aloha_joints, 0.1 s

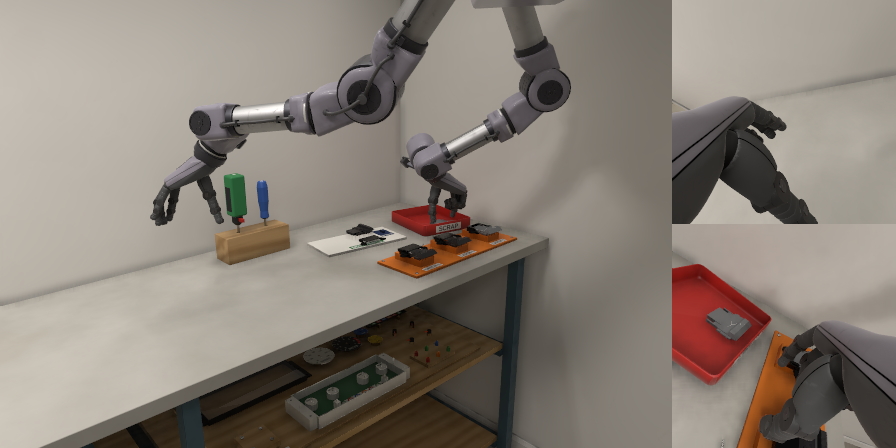R joints -30 13 91 -13 -89 147, 106 -453 880, 5 -5 -100, -75 -66 -1, 40, tips 15 9 124, 24 84 126, 5 43 74, -11 40 66, -27 38 59. L joints 29 -15 55 160 49 -169, 623 5 996, 0 0 -100, -100 0 0, 96, tips 15 12 123, 26 -105 124, 5 -106 125, -16 -106 122, -40 -102 103. Torso joints 788. Base. Camera 114 1005 1298, 19 -94 -29, -98 -19 -3
[0.507, -0.262, 0.961, 2.794, 0.849, -2.943, 1.00, 0.015, 0.012, 0.123, 0.026, -0.105, 0.124, 0.005, -0.106, 0.125, -0.016, -0.106, 0.122, -0.040, -0.102, 0.103, -0.532, 0.231, 1.595, -0.220, -1.545, 2.573, 0.42, 0.015, 0.009, 0.124, 0.024, 0.084, 0.126, 0.005, 0.043, 0.074, -0.011, 0.040, 0.066, -0.027, 0.038, 0.059, 0.788, 0.000, 0.000, 0.000]

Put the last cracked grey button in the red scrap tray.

[0.506, -0.262, 0.962, 2.792, 0.848, -2.942, 1.00, 0.015, 0.012, 0.123, 0.026, -0.105, 0.124, 0.005, -0.106, 0.125, -0.016, -0.106, 0.122, -0.040, -0.102, 0.103, -0.657, 0.265, 1.638, -0.171, -1.497, 2.599, 0.42, 0.015, 0.009, 0.124, 0.024, 0.085, 0.126, 0.005, 0.043, 0.074, -0.011, 0.040, 0.066, -0.027, 0.038, 0.059, 0.788, 0.000, 0.000, 0.000]
